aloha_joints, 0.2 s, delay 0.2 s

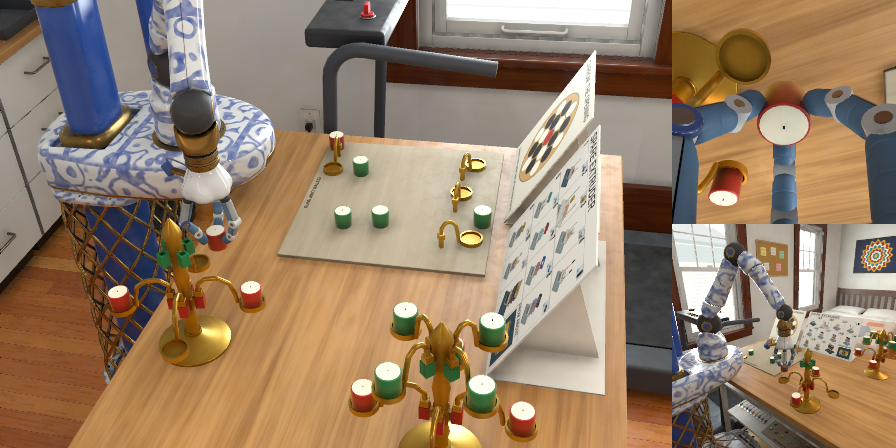R joints 42 21 -21 125 13 37 -114, 243 -316 147, 0 1 -100, 74 67 1, 31, tips 0 -24 147, 21 12 147, -20 12 147. Torso joints 574. Base. Camera 833 -1457 1050, -24 78 -58, 97 25 -6
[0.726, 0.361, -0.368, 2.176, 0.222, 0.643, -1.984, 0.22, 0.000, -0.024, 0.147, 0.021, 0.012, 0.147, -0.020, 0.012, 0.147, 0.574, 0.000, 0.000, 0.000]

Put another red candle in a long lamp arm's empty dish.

[0.837, 0.386, -0.370, 2.163, 0.228, 0.628, -2.122, 0.12, 0.000, -0.014, 0.143, 0.009, 0.006, 0.141, -0.009, 0.005, 0.142, 0.574, 0.000, 0.000, 0.000]
